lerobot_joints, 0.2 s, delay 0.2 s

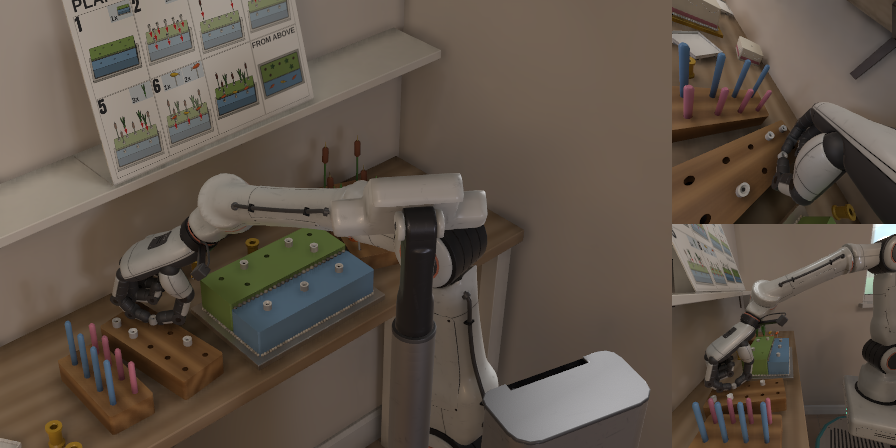R joints -25 2 109 -140 -43 145, 537 322 39, 3 3 -100, 60 80 4, 0, tips 24 50 154, 26 80 156, 9 62 99, -14 57 89, -30 56 80. Torso joints 301. Base. Camera -924 670 1292, 74 -35 -58, -43 -90 0
{"j1.pos": -25.5, "j2.pos": 2.1, "j3.pos": 108.6, "j4.pos": -139.6, "j5.pos": -42.7, "j6.pos": 144.8, "grip.pos": 0, "thumb_x.pos": 24.3, "thumb_y.pos": 50.1, "thumb_z.pos": 153.5, "index_x.pos": 25.9, "index_y.pos": 80.2, "index_z.pos": 155.5, "middle_x.pos": 9.2, "middle_y.pos": 61.6, "middle_z.pos": 99.2, "ring_x.pos": -13.8, "ring_y.pos": 56.6, "ring_z.pos": 89.4, "little_x.pos": -29.7, "little_y.pos": 56.2, "little_z.pos": 79.9, "t1.pos": 301.4, "forward.pos": 0.0, "left.pos": 0.0, "turn_left.pos": 0.0}

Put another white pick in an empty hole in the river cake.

{"j1.pos": -25.4, "j2.pos": 0.9, "j3.pos": 105.5, "j4.pos": -140.9, "j5.pos": -47.3, "j6.pos": 149.3, "grip.pos": 0, "thumb_x.pos": 25.3, "thumb_y.pos": 56.0, "thumb_z.pos": 151.7, "index_x.pos": 26.7, "index_y.pos": 74.4, "index_z.pos": 152.8, "middle_x.pos": 9.2, "middle_y.pos": 61.6, "middle_z.pos": 93.6, "ring_x.pos": -13.7, "ring_y.pos": 57.7, "ring_z.pos": 84.0, "little_x.pos": -29.7, "little_y.pos": 57.7, "little_z.pos": 75.7, "t1.pos": 301.5, "forward.pos": 0.1, "left.pos": -0.1, "turn_left.pos": 0.0}
